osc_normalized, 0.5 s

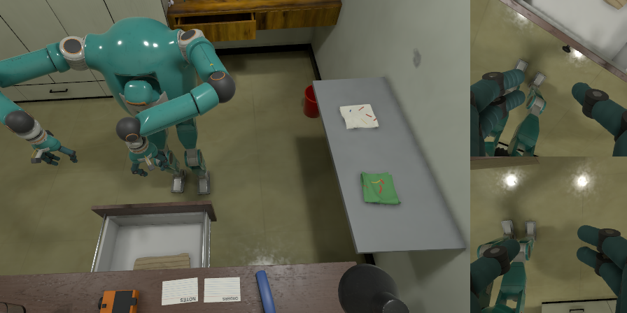R 404 -281 991, -1 0 -100, -1 -100 0, 55, tips 0 -37 146, 12 36 147, -12 36 146. L 472 85 1016, 0 -2 -100, 49 -87 2, 45, tips 0 31 145, 12 -31 147, -12 -31 147. Base. Camera 944 417 1840, -53 -3 -85, 1 100 -5

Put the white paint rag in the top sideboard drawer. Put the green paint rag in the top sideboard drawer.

[0.000, 0.000, 0.000, 0.000, 0.000, 0.000, 0.12, 0.000, 0.000, 0.000, 0.000, 0.000, 0.000, 0.000, 0.000, 0.000, -0.106, -0.015, -0.085, 0.001, -0.005, -0.440, 0.28, 0.000, 0.000, 0.000, 0.000, 0.000, 0.000, 0.000, 0.000, 0.000, 0.000, 0.000, 0.000]
